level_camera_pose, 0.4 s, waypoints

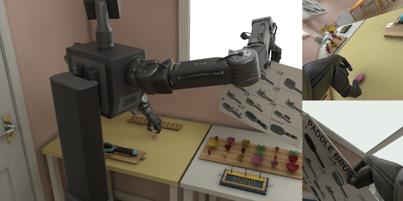R 457 431 1305, 0 100 0, 68 0 73, 0, tips 12 30 105, 16 42 105, 4 41 103, -11 38 102, -23 41 92. L -16 929 1664, 0 100 0, -80 0 60, 17, tips 14 -19 90, 14 -59 92, 5 -36 63, -8 -34 56, -18 -33 50. Base. Camera 1758, -1 40 92, 100 4 0
R614608576500600500568500573000t500500500i500500500m500500500r500500500l500500500 L496732666500600500420500560017t500500500i500500500m500500500r500500500l500500500 B500500500

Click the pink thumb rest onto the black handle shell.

R614607576501600500568500573000t500515494i500490496m500499499r501497499 L496739666500600500420500560017
